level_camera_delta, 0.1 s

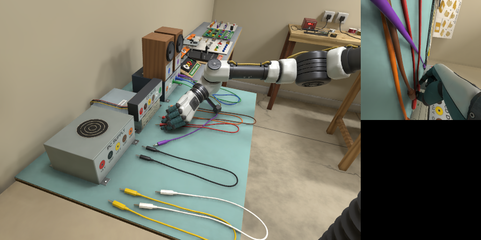R -24 454 596, -83 55 -4, 0 -7 -100, 8, tips 13 30 124, 15 64 126, 6 43 74, -10 40 66, -21 39 59. Base. Camera 464, 4 59 81, 100 -6 0

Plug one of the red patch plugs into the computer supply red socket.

R500502500500500500499t502500501i500500500m500500500r500500500l500500500 B500500500
